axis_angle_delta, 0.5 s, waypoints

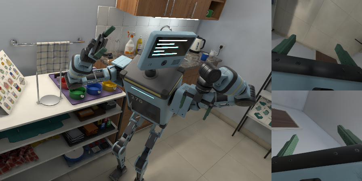R 482 -77 668, 22 69 69, -75 -33 57, 110. L 305 341 425, 0 0 -100, 0 100 0, 110. Base. Camera 1134 427 921, -78 -38 -50, -53 82 20

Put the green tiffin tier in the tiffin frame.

right position: -7.5 -13.5 2.6; rotation: 0.57 -0.71 -0.42 34.4
left position: 0.0 0.0 0.0
base: 0.0 0.0 0.0
